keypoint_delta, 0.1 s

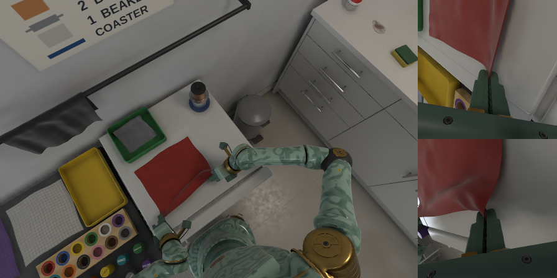R 21 915 123, -52 82 -24, 68 57 47, 2. L -182 918 -33, -39 73 56, 42 68 -60, 2. Base. Camera 1795, 0 95 31, 100 0 0

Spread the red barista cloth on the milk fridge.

R505503493506503500499498496 L505503492502504495498498501 B500500500
